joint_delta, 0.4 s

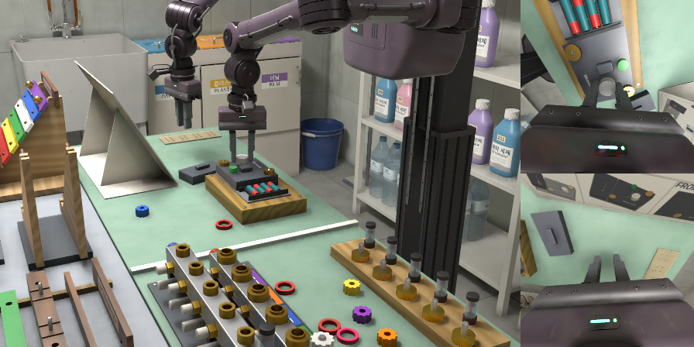R joints 108 51 -127 95 -65 9 -64, 497 -309 107, 0 1 -100, 28 -96 0, 23. L joints 94 2 -110 87 -70 4 66, 436 -46 89, 1 0 -100, 95 -32 1, 29. Torso joints 756. Base. Camera 981 1291 613, -38 -85 -37, -91 40 0

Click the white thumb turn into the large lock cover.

R499498500497501502499500 L488494493485508498492481
